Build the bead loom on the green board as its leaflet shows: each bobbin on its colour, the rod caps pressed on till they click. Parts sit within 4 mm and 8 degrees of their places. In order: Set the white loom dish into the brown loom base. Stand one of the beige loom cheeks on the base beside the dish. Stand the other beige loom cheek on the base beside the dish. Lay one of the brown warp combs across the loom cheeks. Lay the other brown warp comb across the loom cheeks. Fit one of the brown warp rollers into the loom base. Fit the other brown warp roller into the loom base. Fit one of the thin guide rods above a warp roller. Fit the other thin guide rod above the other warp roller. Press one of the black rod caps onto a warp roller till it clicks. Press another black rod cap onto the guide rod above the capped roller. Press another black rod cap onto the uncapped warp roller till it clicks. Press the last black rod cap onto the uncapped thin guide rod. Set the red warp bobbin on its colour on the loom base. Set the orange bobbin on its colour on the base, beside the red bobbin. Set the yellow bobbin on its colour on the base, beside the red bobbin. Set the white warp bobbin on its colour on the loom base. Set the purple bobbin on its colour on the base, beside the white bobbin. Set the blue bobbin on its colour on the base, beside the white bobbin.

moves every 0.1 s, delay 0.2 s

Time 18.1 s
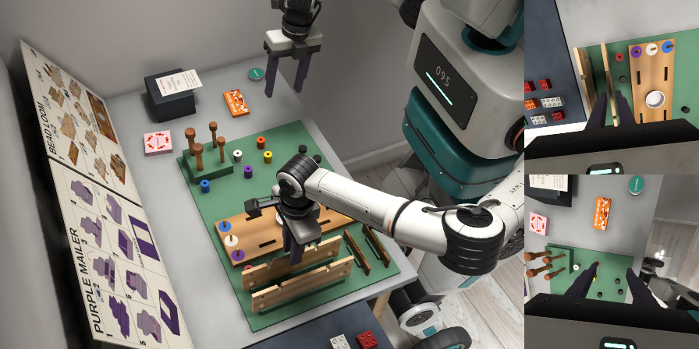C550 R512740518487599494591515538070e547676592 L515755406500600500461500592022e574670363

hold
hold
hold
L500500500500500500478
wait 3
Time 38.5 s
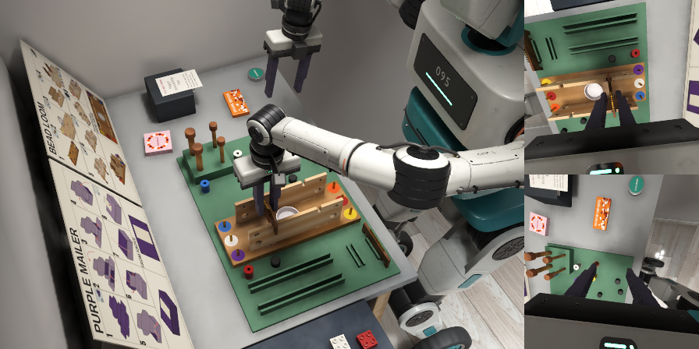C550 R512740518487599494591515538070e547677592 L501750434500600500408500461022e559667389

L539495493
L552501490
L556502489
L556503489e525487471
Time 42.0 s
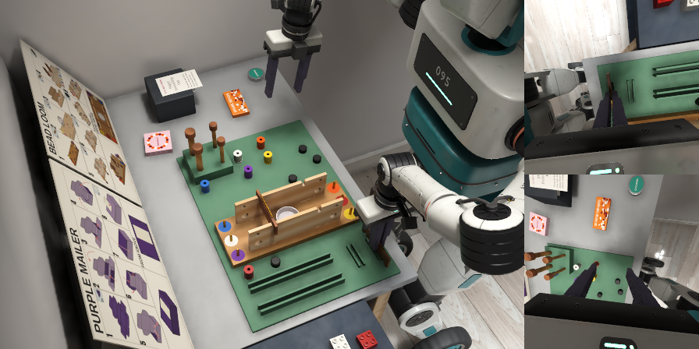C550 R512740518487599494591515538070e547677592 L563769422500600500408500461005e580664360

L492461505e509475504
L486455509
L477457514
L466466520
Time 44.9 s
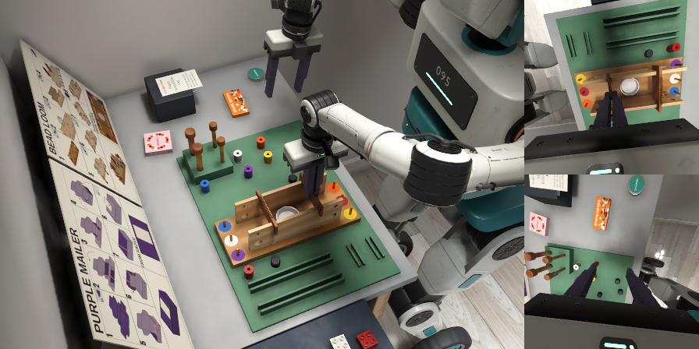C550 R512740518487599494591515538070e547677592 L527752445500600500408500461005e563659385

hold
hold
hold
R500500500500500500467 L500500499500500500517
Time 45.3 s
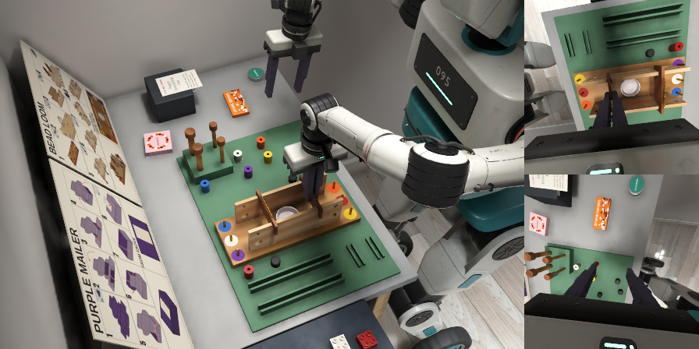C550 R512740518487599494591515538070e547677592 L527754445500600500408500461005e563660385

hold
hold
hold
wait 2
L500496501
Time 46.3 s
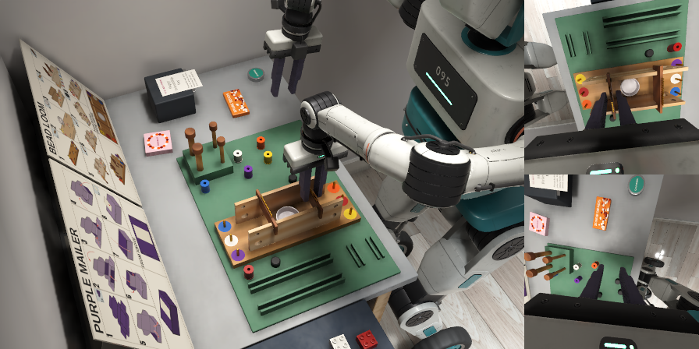C550 R512740518487599494591515538037e547677592 L527751445500600500408500461022e564659384

R492500497503496504500 L495487464498500504500
R483499492506492507500 L493492451498500505500
R475499488510488510500 L493493447498500505500e525495468
R468499486512486512500 L492493449498500505500e525495472
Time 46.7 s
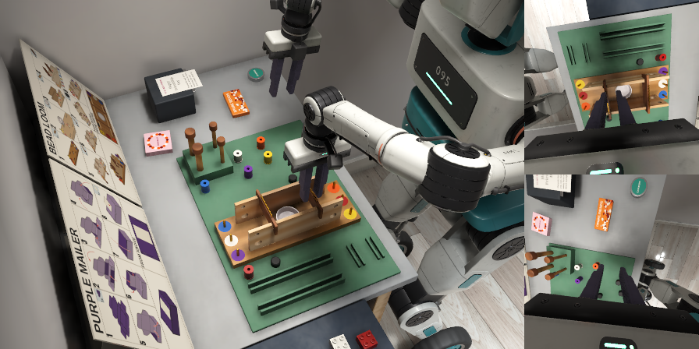C550 R510741517484599495590516541037e546676591 L525744436496600498408496461022e569655378

R465498485512484514500 L493494454497500504500
R463497485512483515500 L495495464498500503500
R463497484513483515500 L497497477499499502500
R463497483513483515500e482492473 L498498488
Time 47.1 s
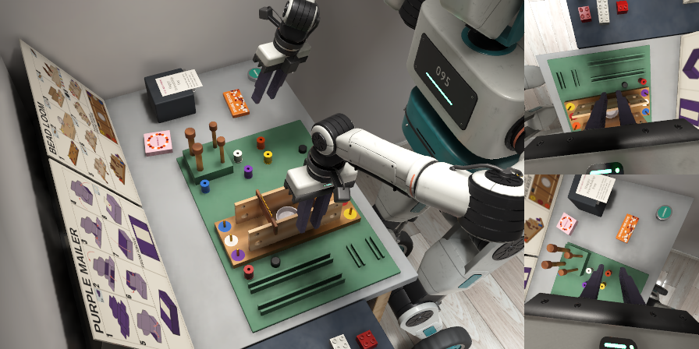C550 R497740511468594506576522561037e535672580 L522741413489599495409488461022e580653365

R464497483513483515500 L499499496499500501500
R463496483513483515500 L500500499
R464497482513483515500
R464496481512483515500
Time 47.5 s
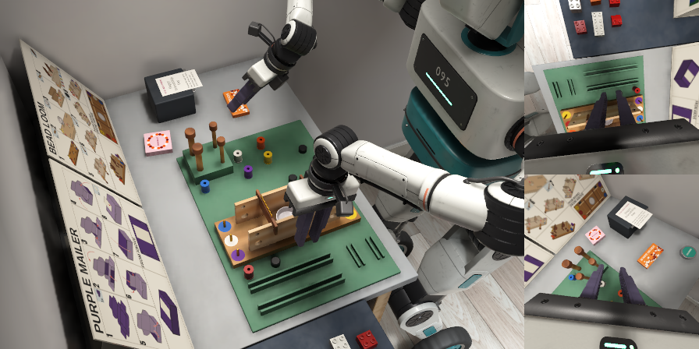C550 R481739504445583513552522583037e527669569 L521740407486599494409485461022e583654361

R464496481512483515500
R465496482512483515500
R467496482512484514500e494499486
R474500486510487511500
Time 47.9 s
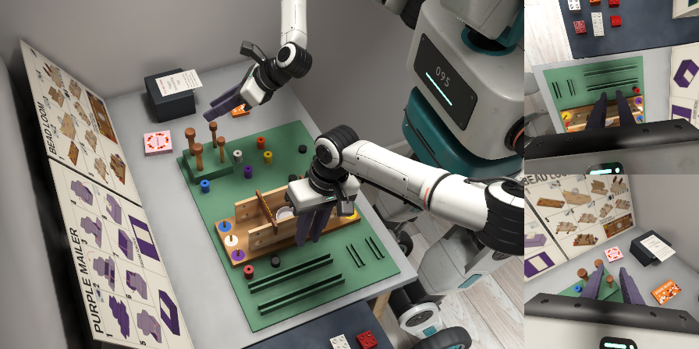C550 R465737496425566511525512596037e522669560 L521740407486599494409485461022e583654361

R483506490506491508500
R491509495503495504500
hold
hold
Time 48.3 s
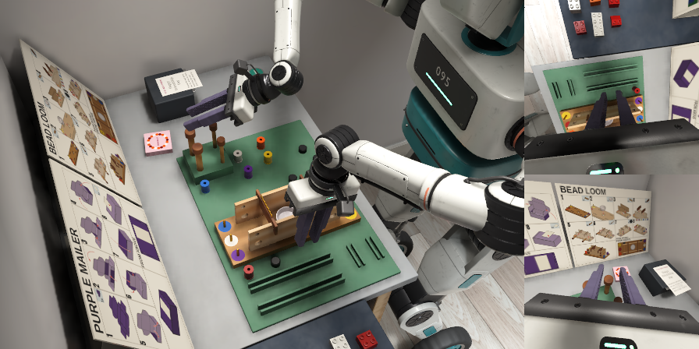C550 R454737489414551504505500600037e519670554 L521740407486599494409485461022e583654361

hold
R499508501499501501500
R498517501
R499519500
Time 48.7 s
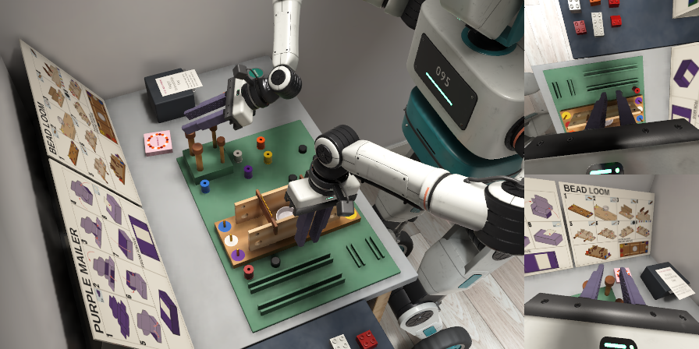C550 R453739489414550503503499600037e519671554 L521740407486599494409485461022e583654361

R500515500
R500508500
R500503500
hold
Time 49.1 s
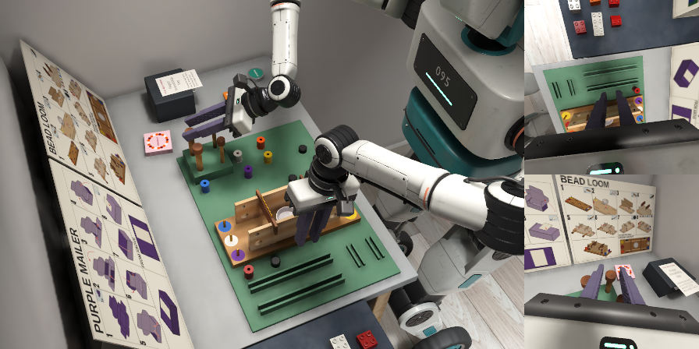C550 R453746489413549503504500600037e518675552 L521740407486599494409485461022e583654361

hold
R500500500500500500475
hold
hold
hold
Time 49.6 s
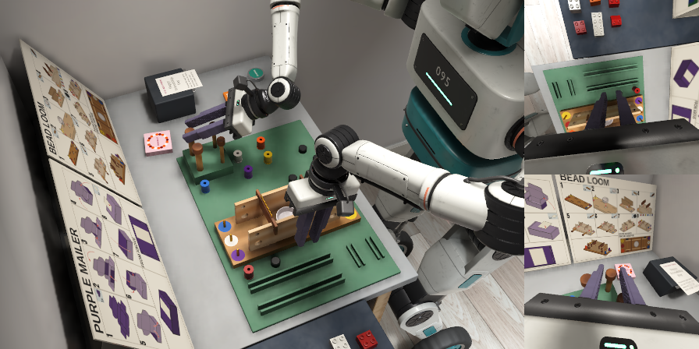C550 R453746489413549503504500600037e518675552 L521740407486599494409485461022e583654361

R500498500
R500489500
R501477500499500499500
R504463500497502496500
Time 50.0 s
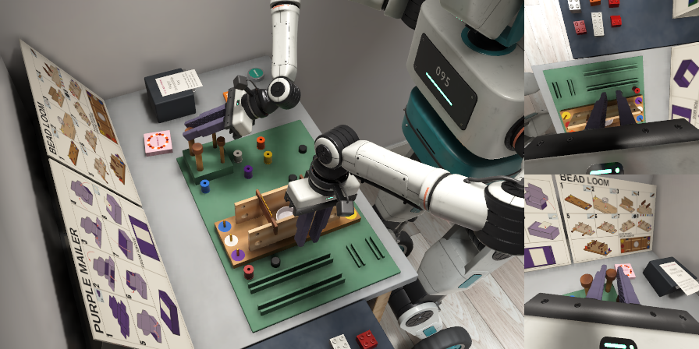C550 R453746489413549503504500600025e518675552 L521740407486599494409485461022e583654361

R508453501495505492500
R514449502492509487500
R520452501490512483500
R528460501489513481500e510474503
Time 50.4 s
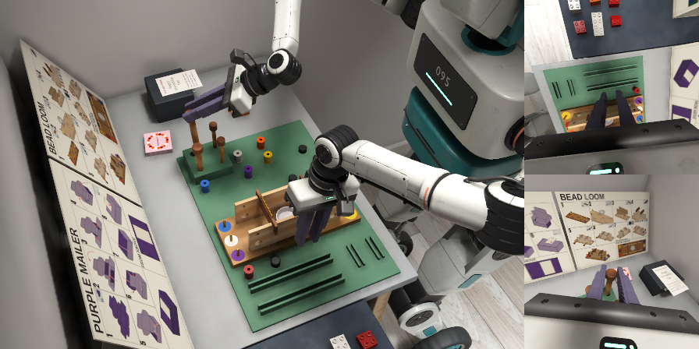C550 R455728490418557504509506599025e521667556 L521740407486599494409485461022e583654361

R536469500488513480500e509479503
R545480500488513480500e508486505
R553491500488514480500
R558499500488514480500
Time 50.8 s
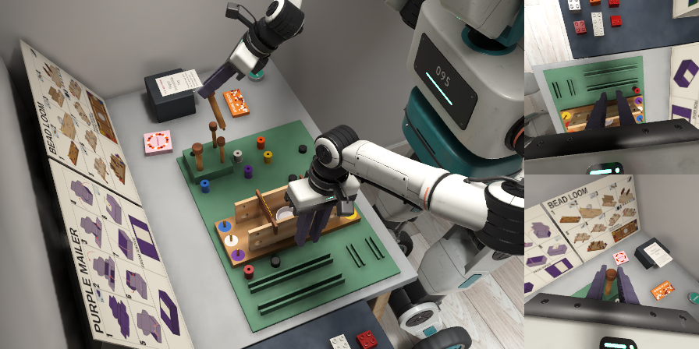C550 R469712490438578506531517594025e525657559 L521740407486599494409485461022e583653361

R560504500488514479500
R557509500488513479500
R552517500488513479500e506509517
R542529499488514479500e505514518
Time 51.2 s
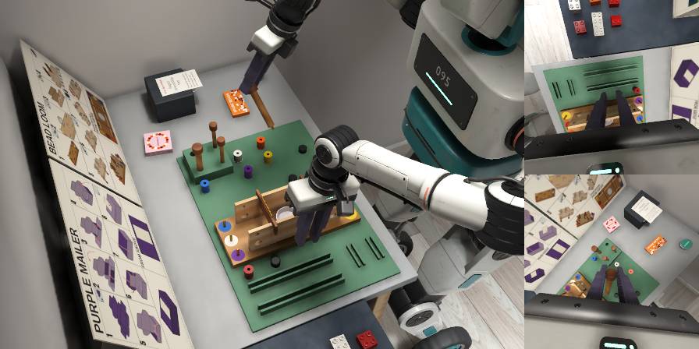C550 R494711489464593499554521581025e528655563 L521740407486599494409485461022e583654361

R531539498488514479500
R523549497487513479500
R518554497487513480500
R515555497488513481500
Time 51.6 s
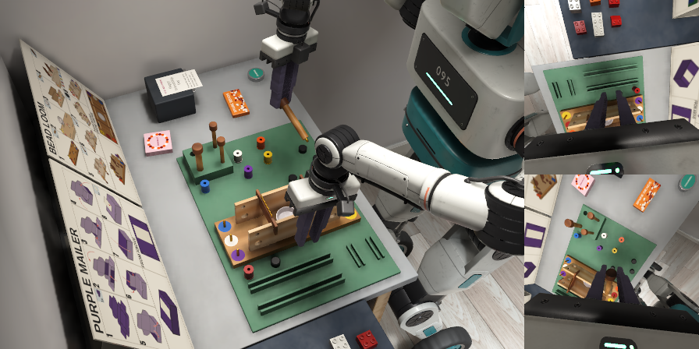C550 R511725489493599486575515565025e530662571 L521740407486599494409485461022e583653361

R514555497488513481500
R513553497488512482500e509527515
R511549497489511484500
R508538496493507490500
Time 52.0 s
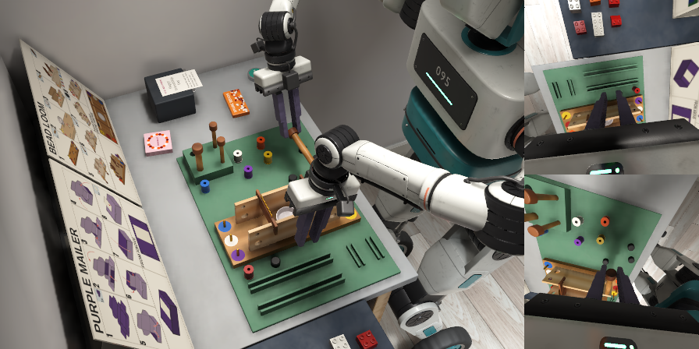C550 R517749487517593467588500547025e532677578 L521740407486599494409485461022e583654361

R505527496497503496500
R502513497
hold
R500500501
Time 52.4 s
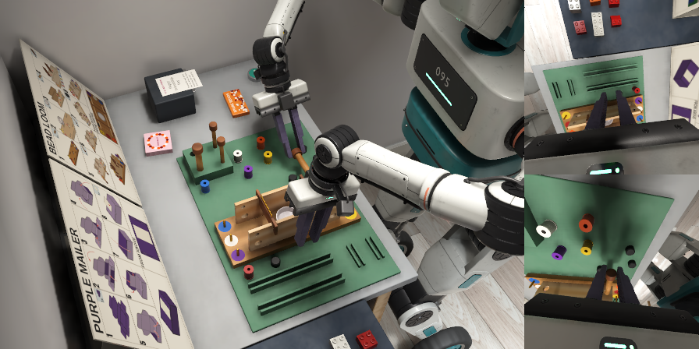C550 R520764486526587457591492540025e533685580 L521740407486599494409485461022e583654361

hold
R500500500
R501501496
R501503493
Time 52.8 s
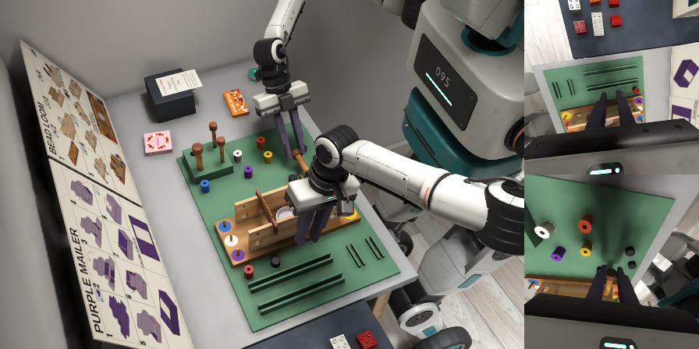C550 R520765486525587457591493540025e533685580 L521740407486599494409485461022e583654361

R502503492
R503501492
R504500492
R503500492
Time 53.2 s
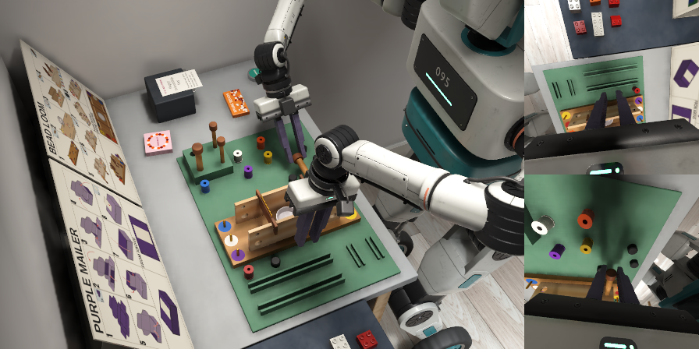C550 R521766483526587457591493540025e532686578 L521740407486599494409485461022e583654361

R502500495
hold
hold
R500500500
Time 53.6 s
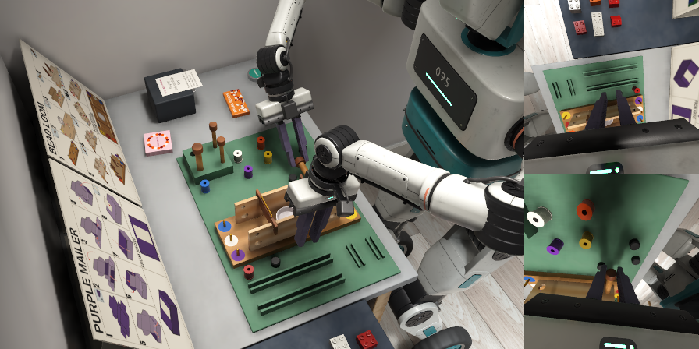C550 R522766480526587457591493540025e530686577 L521740407486599494409485461022e583654361

R501500499
R504499492
R507499484
R509499478501500500500 L500500500
R510499475e486494480
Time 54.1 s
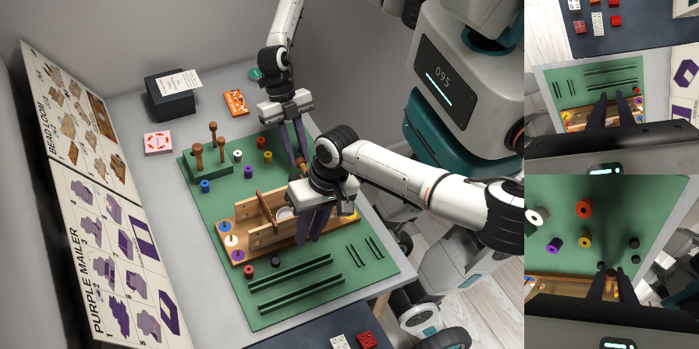C550 R523765479525587457591493540025e530686576 L521740407486599494409485461022e583654361

R510499476500501501500e487494481
R509499479e490498484
R507500484
R505500488
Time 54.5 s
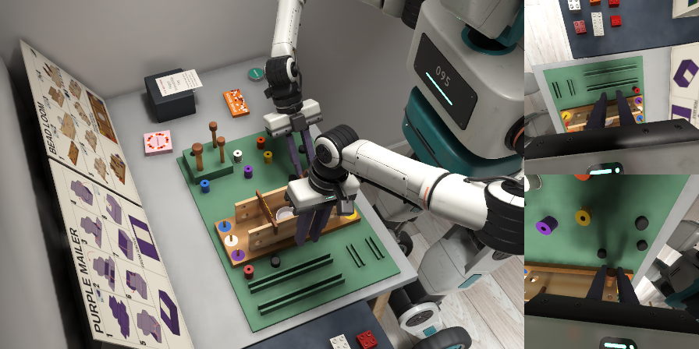C550 R527765469525587458592493539025e524684567 L521740407486599494409485461022e583653361

R504499491
R503499493
hold
R501500497
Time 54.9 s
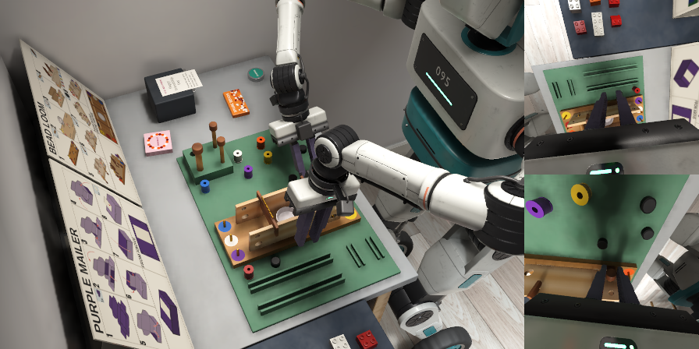C550 R530765463524587458592493539025e522684563 L521740407486599494409485461022e583654361

hold
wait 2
R500500501499500499500
R499500503498500499500
R498500505498501499500
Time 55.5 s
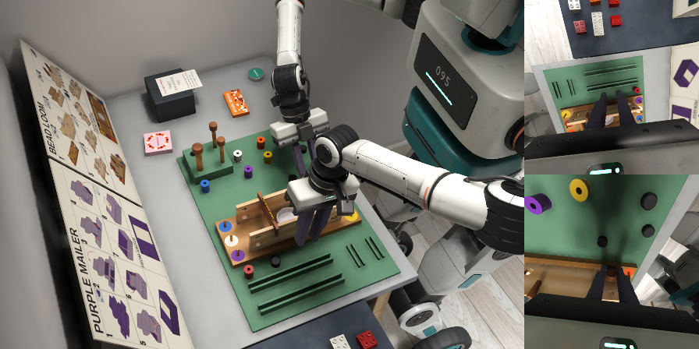C550 R530765463524587458592493539025e521684562 L521740407486599494409485461022e583654361

R498500505498501500500
R499500503
hold
hold
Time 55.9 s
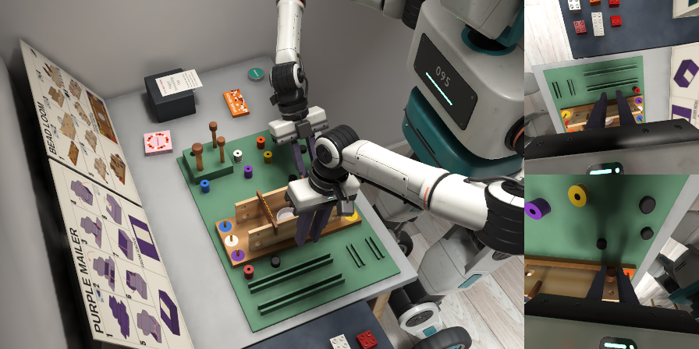C550 R529765464525586455592493538025e523685565 L521740407486599494409485461022e583654361

R501500497
R502500494501500500500
R503500492
R503500493
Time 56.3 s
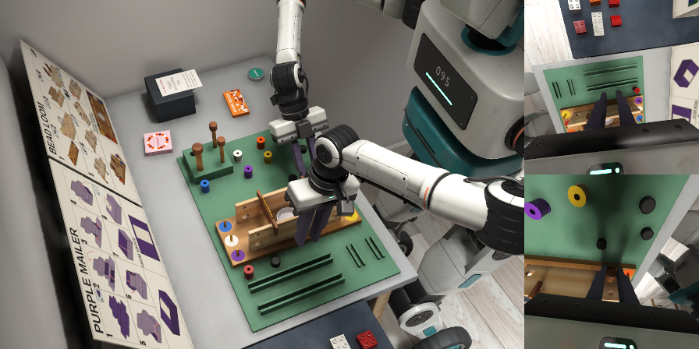C550 R530765463525586455592493538025e523685565 L521740407486599494409485461022e583654361

hold
R501499499
hold
hold
